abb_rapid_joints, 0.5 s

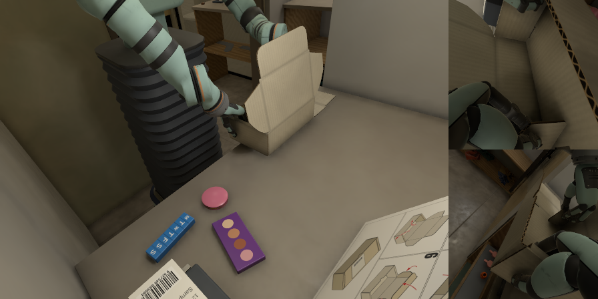R joints 92 24 -135 75 17 19 68, 465 -46 868, -1 -5 -100, 14 99 -5, 5, tips 13 42 102, 18 57 105, 4 61 104. L joints 23 25 -30 93 35 -61 -7, 524 153 884, 41 28 -87, -60 80 -2, 0, tips 13 -28 104, 17 -37 104, 4 -39 104. Torso joints 357. Base. Camera 908 -399 1286, -63 44 -63, 65 75 -12
T_ROB_R: MoveAbsJ [92.2,23.8,-134.7,75.1,16.7,18.9,68.0], vmax, fine, tool0;
T_ROB_R: g_MoveTo 5.0;
T_ROB_R: Set_thumb [13.4,41.5,102.0];
T_ROB_R: Set_index [17.7,57.3,104.7];
T_ROB_R: Set_middle [3.9,61.0,104.2];
T_ROB_L: MoveAbsJ [23.4,25.1,-30.5,92.9,35.4,-61.4,-6.8], vmax, fine, tool0;
T_ROB_L: g_MoveTo 0.0;
T_ROB_L: Set_thumb [13.2,-27.6,103.8];
T_ROB_L: Set_index [17.1,-36.7,103.5];
T_ROB_L: Set_middle [3.8,-39.3,103.9];
Set_torso [356.7];
Set_base [0.0,0.0,0.0];

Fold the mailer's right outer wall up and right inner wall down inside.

T_ROB_R: MoveAbsJ [92.4,24.9,-133.9,78.4,17.4,16.1,68.0], vmax, fine, tool0;
T_ROB_R: g_MoveTo 0.0;
T_ROB_R: Set_thumb [16.1,61.2,90.9];
T_ROB_R: Set_index [17.1,43.5,100.5];
T_ROB_R: Set_middle [3.9,54.8,102.4];
T_ROB_L: MoveAbsJ [21.8,25.2,-30.6,95.2,34.7,-62.3,-6.0], vmax, fine, tool0;
T_ROB_L: Set_thumb [16.7,-52.6,92.8];
T_ROB_L: Set_index [15.0,-18.3,92.3];
T_ROB_L: Set_middle [4.0,-37.2,102.7];
Set_base [10.6,0.3,0.0];
